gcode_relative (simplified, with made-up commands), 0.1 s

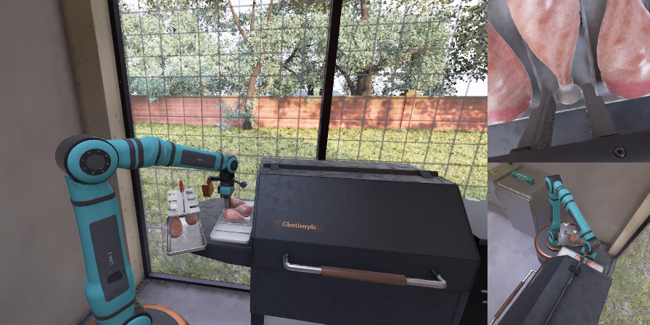R 481 302 883, 0 0 -100, -40 -92 0, 30. Base. Camera 303 -665 1380, 25 93 -26, 97 -26 1

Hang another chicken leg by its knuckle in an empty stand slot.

G91 G1 X0.7 Y-0.4 Z-3.8
